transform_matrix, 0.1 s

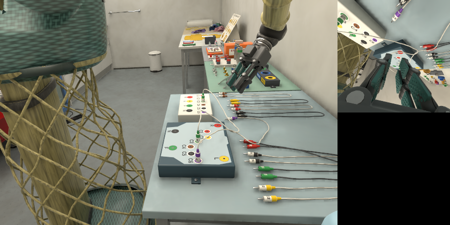R 616 -186 154, -66 -30 -69, 40 -92 0, 21. Base. Camera 290 -896 424, 10 90 -43, 99 -15 -7
matrix: 0.629 0.403 -0.665 0.616 0.274 -0.915 -0.296 -0.186 -0.728 0.003 -0.686 0.154; gripper: 0.021
base: 0.000 0.000 0.000

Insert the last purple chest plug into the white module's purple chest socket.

matrix: 0.515 0.420 -0.747 0.636 0.235 -0.908 -0.348 -0.161 -0.824 0.004 -0.566 0.127
